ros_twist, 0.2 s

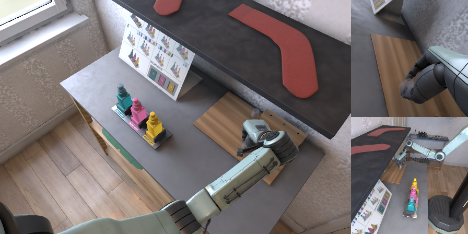R 683 116 68, 1 2 -100, 55 84 2, 11, tips 19 34 149, 21 75 151, 8 53 84, -13 48 75. Base. Camera 237 -91 888, 30 46 -83, 83 -56 -1

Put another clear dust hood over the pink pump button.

twist: {linear: {x: -0.130, y: 0.169, z: 0.098}, angular: {x: 0.00, y: 0.00, z: 0.00}}
gripper: {position: 0.000}
thumb: {thumb_x: 0.000, thumb_y: 0.000, thumb_z: 0.000}
index: {index_x: 0.000, index_y: 0.000, index_z: 0.000}
middle: {middle_x: 0.000, middle_y: 0.001, middle_z: -0.013}
ring: {ring_x: 0.000, ring_y: 0.003, ring_z: -0.009}
cmd_vel: {linear: {x: 0.000, y: 0.000}, angular: {z: 0.00}}
